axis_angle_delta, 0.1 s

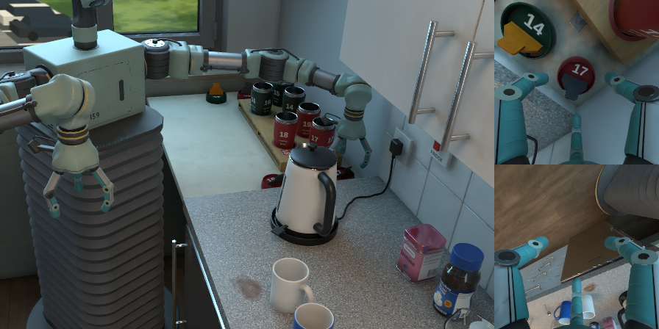R 436 -299 1126, 0 0 -100, 0 100 0, 96, tips 0 -57 147, 48 28 147, -48 28 147. L 532 592 931, 0 0 -100, -71 70 0, 95, tips 0 56 147, 48 -28 146, -48 -28 146. Base. Camera 1341 -819 1827, -56 65 -51, 73 68 6

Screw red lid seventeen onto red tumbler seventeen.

right position: 0.0 0.0 0.0; gripper: 9.7; thumb: 0.0 0.0 0.0; index: 0.0 0.0 0.0; middle: 0.0 0.0 0.0
left position: 0.1 -0.1 -3.4; gripper: 9.6; thumb: 0.0 0.0 0.0; index: 0.0 0.0 0.0; middle: 0.0 0.0 0.0
base: 0.0 0.0 0.0
